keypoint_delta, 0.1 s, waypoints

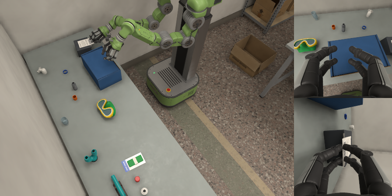R -415 1299 1369, -80 34 -50, -32 -94 -13, 0, tips 18 -6 146, 18 7 146, -18 8 146, -18 -5 145. L -255 1143 1060, -62 74 -26, -39 0 92, 28, tips 18 22 147, 18 -22 147, -18 -22 147, -18 22 147. Base. Camera 1378, 1 84 54, 100 -1 0

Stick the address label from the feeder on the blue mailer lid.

R510470500502504501498496499t500511494i500485493m500482492r500514493 L501501501497499503501498495t500500499i500500500m500500501r500500500 B500500500
